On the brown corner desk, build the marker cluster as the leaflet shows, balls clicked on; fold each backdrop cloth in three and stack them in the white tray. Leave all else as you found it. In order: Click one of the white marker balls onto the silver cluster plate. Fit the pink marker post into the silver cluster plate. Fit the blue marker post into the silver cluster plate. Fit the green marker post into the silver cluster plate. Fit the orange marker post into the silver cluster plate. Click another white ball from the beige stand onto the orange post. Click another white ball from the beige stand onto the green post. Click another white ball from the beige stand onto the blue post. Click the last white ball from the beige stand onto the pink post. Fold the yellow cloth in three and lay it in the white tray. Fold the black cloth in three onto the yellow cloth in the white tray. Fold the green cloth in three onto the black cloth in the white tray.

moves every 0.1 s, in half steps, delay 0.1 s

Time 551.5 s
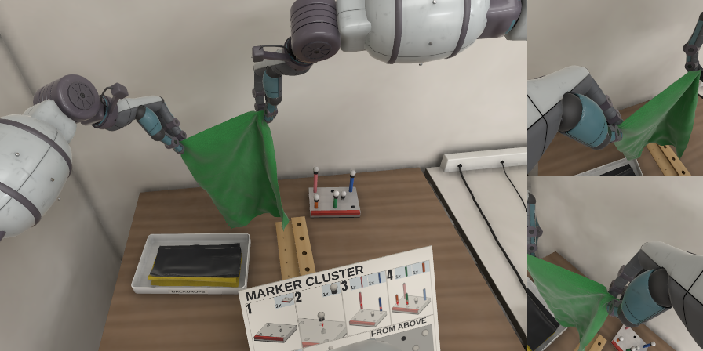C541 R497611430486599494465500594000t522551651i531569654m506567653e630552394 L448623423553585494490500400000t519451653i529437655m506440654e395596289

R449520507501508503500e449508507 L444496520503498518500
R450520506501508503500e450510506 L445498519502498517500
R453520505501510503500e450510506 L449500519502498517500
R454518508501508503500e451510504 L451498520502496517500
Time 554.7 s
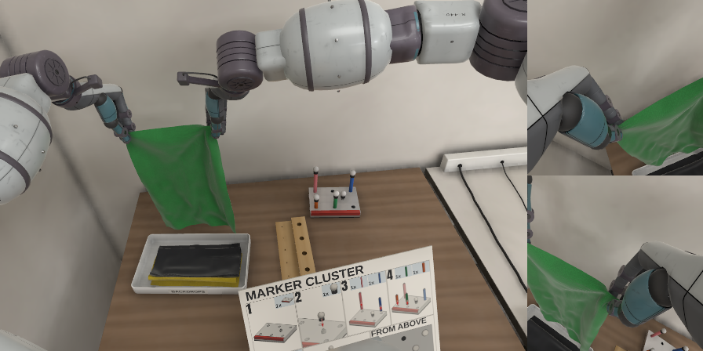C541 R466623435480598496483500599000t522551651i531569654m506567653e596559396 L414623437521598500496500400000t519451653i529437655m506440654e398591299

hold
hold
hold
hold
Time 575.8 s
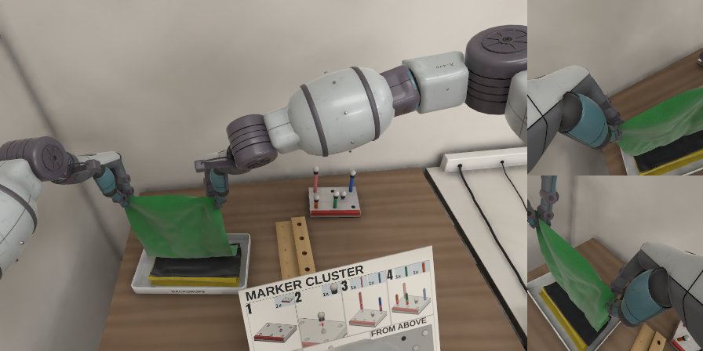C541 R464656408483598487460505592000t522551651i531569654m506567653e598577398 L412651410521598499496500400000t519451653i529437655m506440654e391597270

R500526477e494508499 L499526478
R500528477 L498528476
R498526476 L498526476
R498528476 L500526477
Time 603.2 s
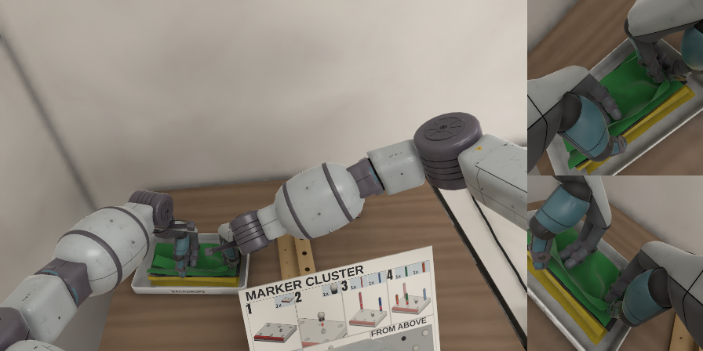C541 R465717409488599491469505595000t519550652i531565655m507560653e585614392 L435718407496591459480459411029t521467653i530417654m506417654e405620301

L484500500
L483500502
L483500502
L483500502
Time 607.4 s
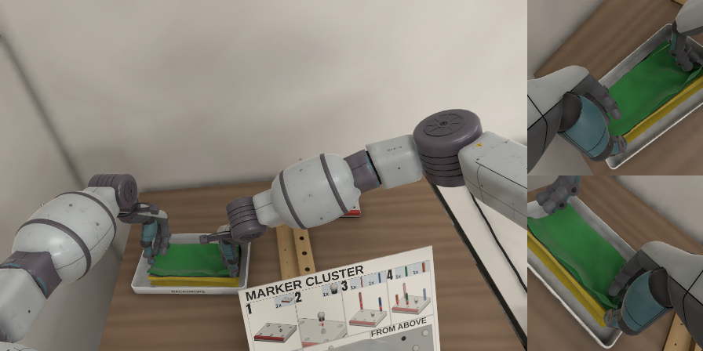C541 R465716404494596473470524593025t521535653i530581654m506581655e584612392 L417703407496591459480459411029t521467653i530417654m506417654e401613297

R499498490497500498500
R500498493
R500500496
hold
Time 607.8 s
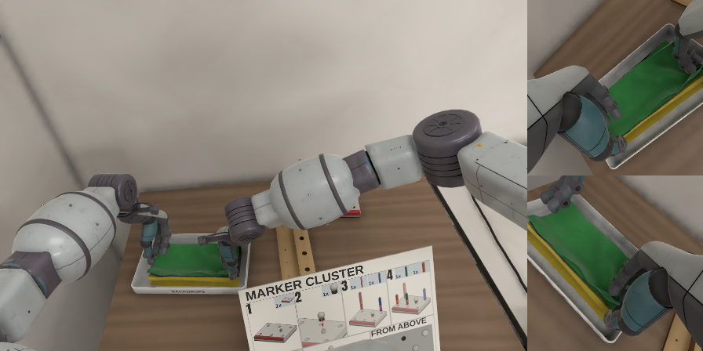C541 R465715402495596472471526592026t521535653i530581654m506581655e583612392 L417703407496591459480459411029t521467653i530417654m506417654e401613297

hold
R501500498497500501500
hold
R499500497497500498500
R499500497497500498500
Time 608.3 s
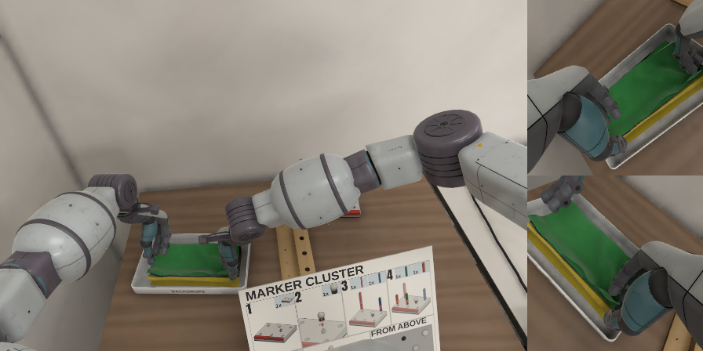C541 R465715401495595470471527592026t521535653i530581654m506581655e584613392 L417703407496591459480459411029t521467653i530417654m506417654e401613297

R499502497496500500500
R501502498496500500500
R501502498495500497500
R499500497495500497500
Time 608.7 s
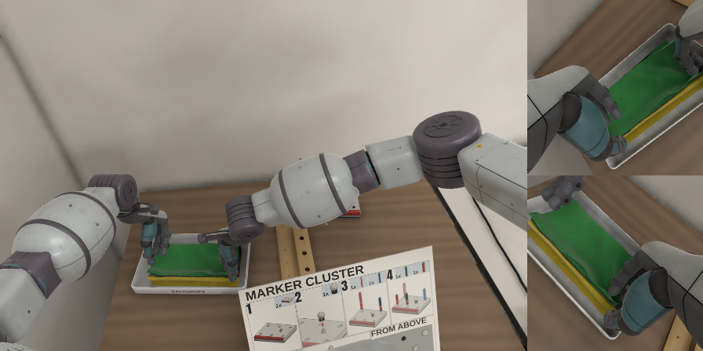C541 R465716401496594467471530591026t521535653i530581654m506581655e583613392 L417703407496591459480459411029t521467653i530417654m506417654e401613297

R499500495
R500500493496500500500
R501500494494500499500
R501500494e497494501
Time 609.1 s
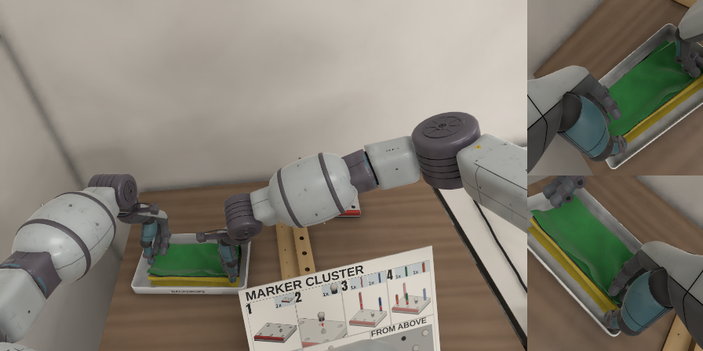C541 R465716399497594465471533590026t521535653i530581654m506581655e583613392 L417703407496591459480459411029t521467653i530417654m506417654e401613297

R500498493497500498500
R498498492496500500500
R500500493494500499500
R501500494
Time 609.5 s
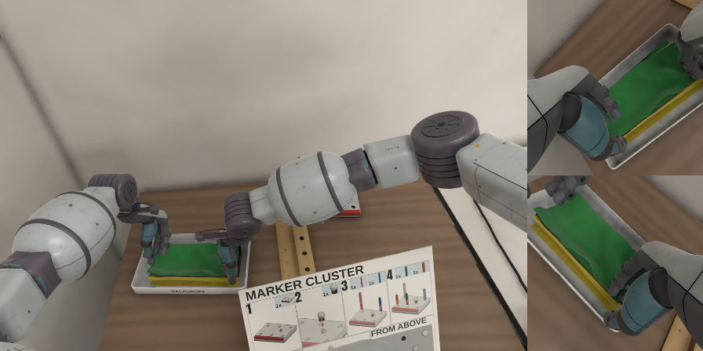C541 R465715397497592461471537589026t521535653i530581654m506581655e582613392 L417703407496591459480459411029t521467653i530417654m506417654e401613297

R500498496497500498500
R500500496
hold
hold
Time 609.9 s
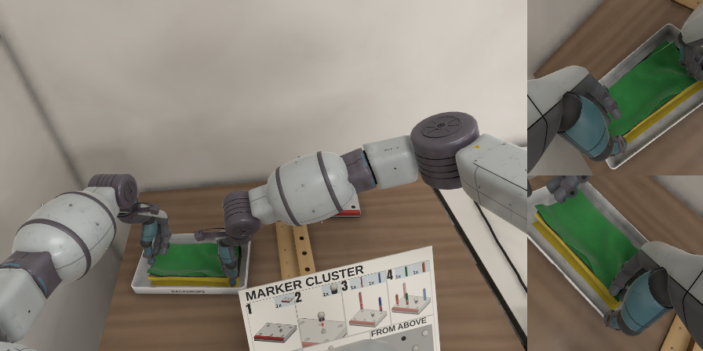C541 R465715396499591459472539588026t521535653i530581654m506581655e582613391 L417703407496591459480459411029t521467653i530417654m506417654e401613297

hold
R500490500 L497494498t500502500i500498500m500498500
R500480500 L491488495
R500468500 L485478494t500504500i500496500m500496500
R503462499t500498500i500501500m500502500 L483474490t500502500i500498500m500499500
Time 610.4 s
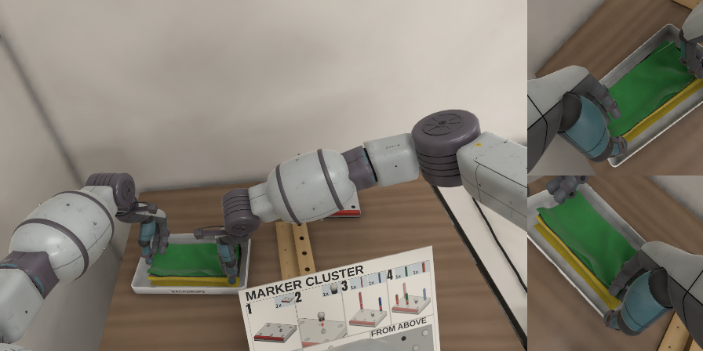C541 R465713397498591459472539588026t521535653i530581654m506581655e582612392 L416701407496591459480459411033t521469653i530416654m506415654e401613297

R506456501i500502500e510470511 L481472489t500504500i500496500m500496500
R509456505e515468511 L478472490t501502500i500498500m500499500
R515458506t501496500i500504500m500504500e519472511 L480472491t501505500i500496500m500495500
R521462508t501499500i500501500m500501500e526474511 L480470491t500502500i500499500m500499500
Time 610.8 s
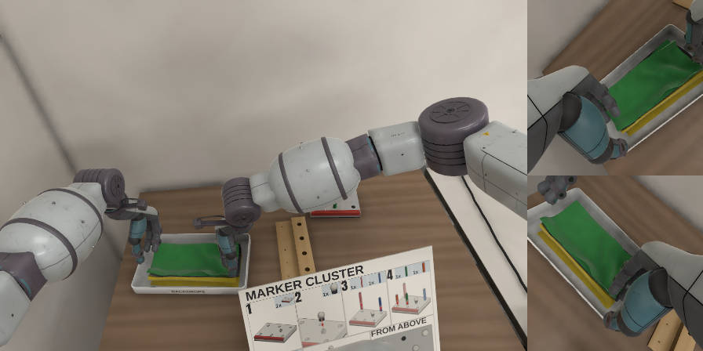C541 R467704397498591460472538588030t521533653i530583654m506583655e585607394 L412695404496591459480459411040t521472653i530412654m506412654e399610294

R524462510500500500500t500496500i500504500m500504500 L481470489t500504500i500496500m500496500
R525462508t500499500i500501500m500501500 L481470489t500501500i500498500m500499500
R525462508500500500500t500496500i500504500m500504500 L481472489t500504500i500495500m500495500
R525464508t500499500i500501500m500501500 L481472489t500502500i500499500m500499500e493480489
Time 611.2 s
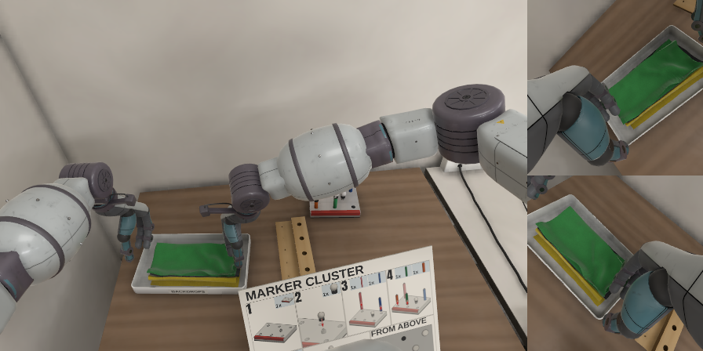C541 R472696399498592460472538588037t521529653i530587654m506587655e591602396 L408689402496591459480459411047t521475653i530408654m506408655e397608291

R525464508502500501500t500496500i500504500m500504500 L480472491t500505500i500496500m500496500
R524462510t500499500i500501500m500501500 L480470491t500502500i500499500m500499500
R525462508t500496500i500504500m500504500 L481472489t500504500i500496500m500496500
R525464508t500499500i500501500m500501500e526470506 L479472488t500501500i500499500m500499500
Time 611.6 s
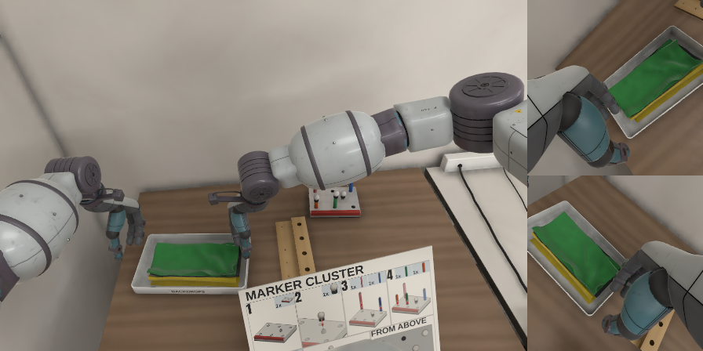C541 R477688401497592461472537589043t521527653i530590654m506590655e597597397 L404683400496591459480459411054t521479653i530405654m505405655e396604288

R524462510501500498500t500495500i500504500m500504500 L478472490t500504500i500496500m500496500
R524462510t500499500i500501500m500501500 L480472491t500501500i500499500m500499500
R525464508500500500500t500496500i500504500m500504500 L481472489t500504500i500496500m500496500
R526464511502500501500t500499500i500501500m500501500 L481470489t500501500i500499500m500499500
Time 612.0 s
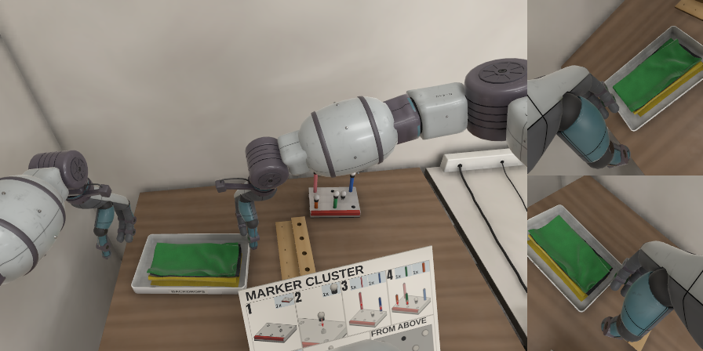C541 R482680402498592462472536589049t521523653i530593655m506593655e603591399 L400678398496591459480459411060t521482653i530402654m505402655e395602285

R527462509t500496500i500504500m500504500 L481470489t500504500i500496500m500496500
R525462508t501499500i500501500m500501500 L482472492t500501500i500499500m500499500
R524462510500500500500t501496500i500504500m500504500 L480472491t501504500i500496500m500496500
R524464510t500499500i500501500m500501500e525472501 L481474489t501501500i500499500m500499500
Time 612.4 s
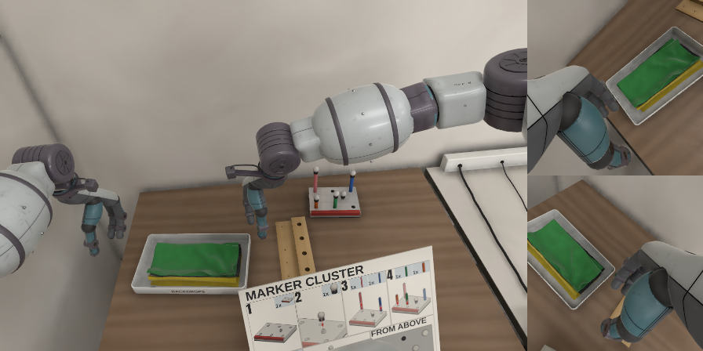C541 R488673404497593463472535589055t521521653i530596655m506596655e609587399 L396672396496591459480460411065t521485653i530399654m505399655e393600283

R521470508t500495500i500504500m500504500 L483478490t500504500i500496500m500496500
R514480504500500500500t500493500i500506500m500506500 L488484493t500507500i500494500m500494500
R508490502t500490500i500509500m500509500 L495490497t500510500i499491500m500491500
Rt500489500i500510500m500510500 Lt500511500i499490500m501489500
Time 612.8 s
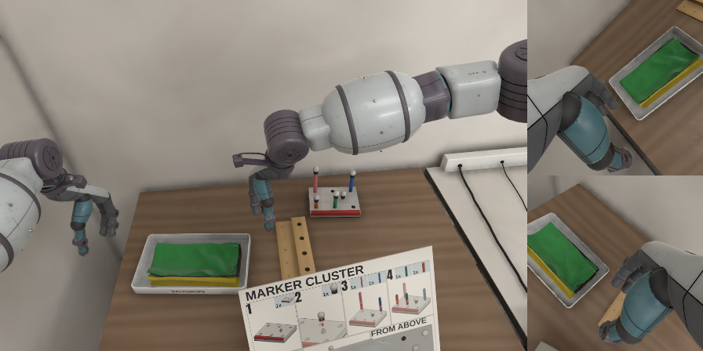C541 R491667405497593463472534590067t521515653i530602655m506602655e614583399 L393667394496591459480459411077t521491653i530393654m505393655e393598281

Rt500489500i500511500m500511500 Lt500510500i500490500m501490500
Rt500489500i499511500m500511500 L499502502i500494500m500494500
Rt500492500
Ri500504500
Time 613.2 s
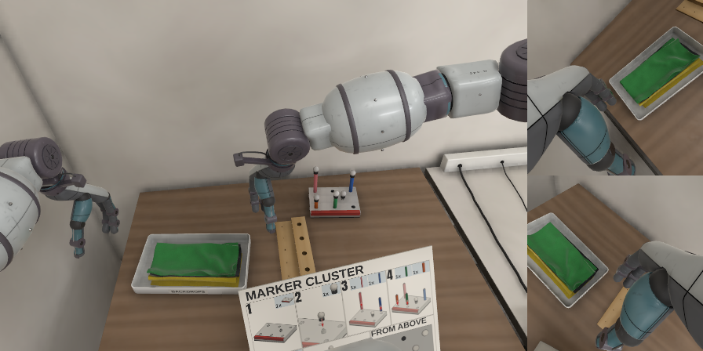C541 R491667406497593463472535589095t521501653i530616655m505616655e615583399 L393667394496591459480459411099t521502653i530382655m506382655e393598281

hold
hold
hold
hold
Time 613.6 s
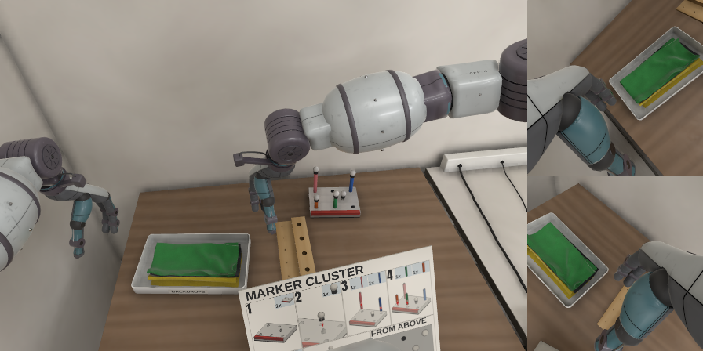C541 R491667405497593463472535589099t521498653i530618655m505618655e615583399 L393667394496591459480459411100t521503653i530382655m506382655e393598281

hold
hold
hold
hold
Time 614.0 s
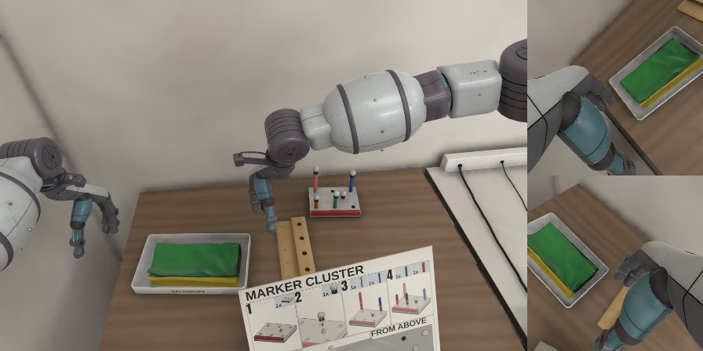C541 R491667405497593463472535589099t521498653i530618655m505618655e615583399 L393667394496591459480459411100t521503653i530382655m506382655e393598281

done
